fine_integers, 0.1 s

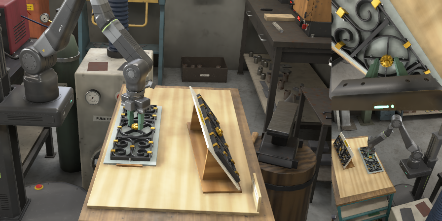R 503 -242 49, 0 0 -100, 81 -58 0, 40. Base. Camera 664 -1749 858, -3 90 -44, 100 4 3
50278,-24244,4855,-27924,-14379,16,3984,0,0,0

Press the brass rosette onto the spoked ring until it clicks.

50317,-24235,5315,-27911,-14369,37,4884,-1,12,0
